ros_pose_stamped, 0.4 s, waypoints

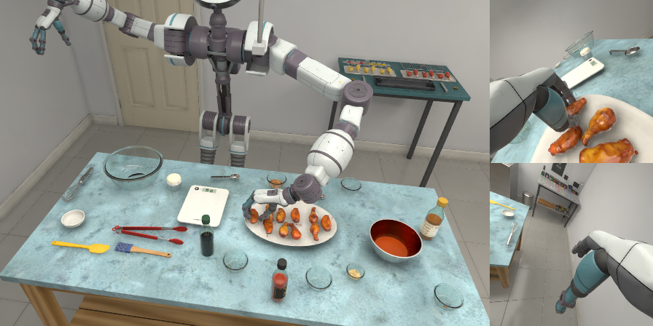R 192 -740 448, 1 0 -100, 94 -34 1, 119, tips 21 -14 152, 30 130 154, 6 130 155. L 616 314 40, 5 -31 -95, -10 95 -31, 28, tips 21 -33 153, 30 -82 155, 6 -80 155. Base. Camera 1605 469 1060, -78 -16 -61, -22 97 3
right_pose: {position: {x: 0.1917, y: -0.7399, z: 0.4484}, orientation: {x: 0.817, y: 0.576, z: 0.004, w: 0.002}}
right_gripper: {position: 0.1190}
right_thumb: {thumb_x: 0.0213, thumb_y: -0.0137, thumb_z: 0.1519}
right_index: {index_x: 0.0299, index_y: 0.1296, index_z: 0.1536}
right_middle: {middle_x: 0.0058, middle_y: 0.1303, middle_z: 0.1545}
left_pose: {position: {x: 0.6161, y: 0.3135, z: 0.0395}, orientation: {x: -0.053, y: 0.986, z: -0.157, w: 0.017}}
left_gripper: {position: 0.0282}
left_thumb: {thumb_x: 0.0211, thumb_y: -0.0325, thumb_z: 0.1530}
left_index: {index_x: 0.0300, index_y: -0.0820, index_z: 0.1547}
left_middle: {middle_x: 0.0059, middle_y: -0.0802, middle_z: 0.1546}
base: {forward: 0.0000, left: 0.0000, turn_left: 0.000}

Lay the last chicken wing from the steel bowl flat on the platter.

right_pose: {position: {x: 0.1920, y: -0.7399, z: 0.4485}, orientation: {x: 0.817, y: 0.576, z: 0.004, w: 0.002}}
right_thumb: {thumb_x: 0.0212, thumb_y: -0.0135, thumb_z: 0.1519}
right_index: {index_x: 0.0300, index_y: 0.1295, index_z: 0.1536}
right_middle: {middle_x: 0.0057, middle_y: 0.1302, middle_z: 0.1545}
left_pose: {position: {x: 0.6153, y: 0.3182, z: 0.0672}, orientation: {x: -0.053, y: 0.986, z: -0.156, w: 0.017}}
left_gripper: {position: 0.0357}
left_thumb: {thumb_x: 0.0211, thumb_y: -0.0283, thumb_z: 0.1530}
left_index: {index_x: 0.0300, index_y: -0.0875, index_z: 0.1547}
left_middle: {middle_x: 0.0059, middle_y: -0.0866, middle_z: 0.1540}
base: {forward: 0.0001, left: 0.0000, turn_left: 0.000}
